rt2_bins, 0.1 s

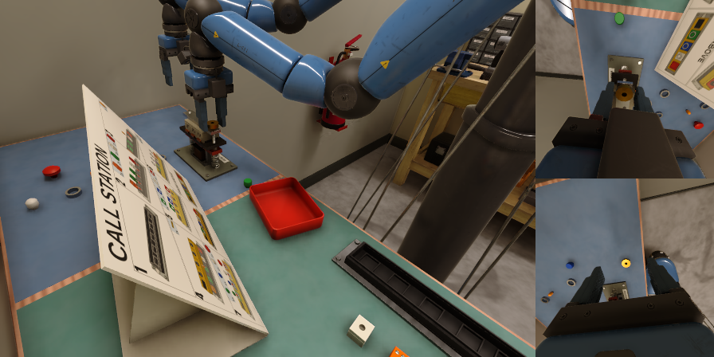R 677 -294 157, 0 0 -100, -73 -68 0, 77. L 538 -37 139, 0 0 -100, 79 61 0, 38. Base. Camera 404 579 440, -1 -80 -60, -100 -2 5

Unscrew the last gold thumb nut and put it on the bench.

0 128 128 128 128 128 128 47 128 128 128 128 128 98 136 128 128 128
